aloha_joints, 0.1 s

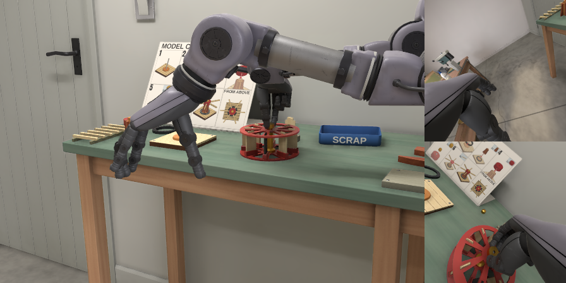R joints 23 -7 65 -43 -92 96, 521 -317 902, 0 1 -100, -6 -100 -1, 17, tips 15 31 124, 22 63 125, 5 63 125, -12 41 57, -27 39 53. L joints 19 -5 87 -5 -69 0, 589 235 947, 0 0 -100, -100 0 0, 96, tips 15 12 123, 26 -105 124, 5 -106 125, -16 -106 122, -40 -102 103. Torso joints 741. Base. Camera 297 950 1190, 27 -93 -25, -96 -28 -3
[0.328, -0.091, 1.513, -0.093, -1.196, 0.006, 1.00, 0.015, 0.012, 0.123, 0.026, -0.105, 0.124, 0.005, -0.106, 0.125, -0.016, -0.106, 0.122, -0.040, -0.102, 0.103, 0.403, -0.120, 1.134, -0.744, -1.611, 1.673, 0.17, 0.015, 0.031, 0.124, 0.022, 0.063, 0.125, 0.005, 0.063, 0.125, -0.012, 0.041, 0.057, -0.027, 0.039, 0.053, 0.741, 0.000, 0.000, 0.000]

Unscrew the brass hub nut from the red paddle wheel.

[0.329, -0.091, 1.514, -0.093, -1.196, 0.005, 1.00, 0.015, 0.012, 0.123, 0.026, -0.105, 0.124, 0.005, -0.106, 0.125, -0.016, -0.106, 0.122, -0.040, -0.102, 0.103, 0.254, -0.108, 1.354, -0.706, -1.368, 1.231, 0.01, 0.018, 0.052, 0.117, 0.021, 0.053, 0.121, 0.005, 0.051, 0.120, -0.011, 0.041, 0.057, -0.027, 0.039, 0.051, 0.741, 0.000, 0.000, 0.000]
